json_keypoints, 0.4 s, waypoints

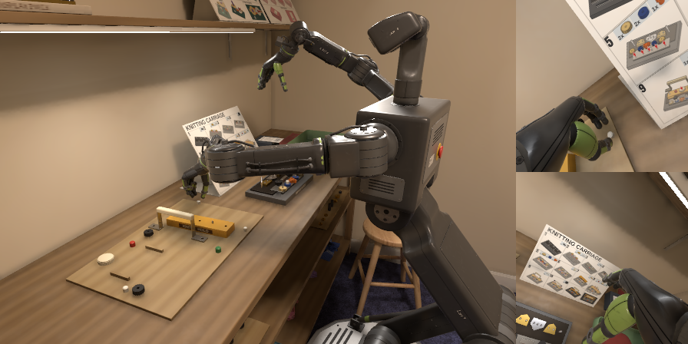R 563 -179 384, 0 0 -100, 100 0 0, 96, tips 15 -12 123, 21 106 124, 4 106 125, -13 107 122, -28 104 102. L 641 179 46, 1 0 -100, -98 -20 -1, 23, tips 15 -28 124, 24 -66 125, 6 -66 125, -10 -40 66, -22 -40 59. Base. Camera -205 950 574, 56 -74 -37, -80 -59 -1
{"right": {"points": [563.0, -178.5, 504.4, 504.8, -178.5, 384.5, 620.8, -178.5, 384.3], "thumb": [15.0, -12.0, 123.1], "index": [21.1, 105.6, 124.2], "middle": [4.0, 106.3, 125.3], "ring": [-12.5, 106.7, 121.6], "little": [-28.1, 104.4, 102.2]}, "left": {"points": [640.1, 179.2, 166.2, 620.3, 174.8, 46.0, 662.0, 183.5, 46.4], "thumb": [15.2, -28.0, 124.5], "index": [23.5, -65.6, 125.4], "middle": [5.9, -65.7, 124.9], "ring": [-9.9, -40.1, 65.9], "little": [-21.7, -39.5, 59.0]}, "base": [0.0, 0.0, 0.000]}

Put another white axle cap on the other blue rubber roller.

{"right": {"points": [563.1, -178.5, 504.4, 504.9, -178.4, 384.5, 620.9, -178.4, 384.3], "thumb": [14.9, -12.0, 123.1]}, "left": {"points": [639.1, 178.3, 141.0, 619.2, 174.1, 20.9, 660.8, 182.4, 21.2], "thumb": [15.0, -27.8, 124.5], "index": [23.5, -65.7, 125.4], "middle": [5.9, -65.8, 124.8], "ring": [-9.9, -40.0, 65.9], "little": [-21.6, -39.6, 59.1]}, "base": [0.0, 0.1, 0.000]}
